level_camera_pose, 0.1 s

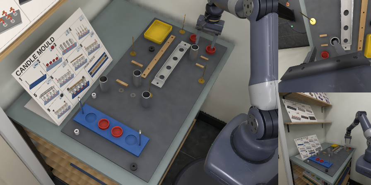R 307 1028 962, -7 98 -20, -93 0 37, 60. Base. Camera 1166, 1 83 56, 100 -1 0
R577757490493598480407500537060 B500500500

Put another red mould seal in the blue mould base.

R584764499489597480413500550060
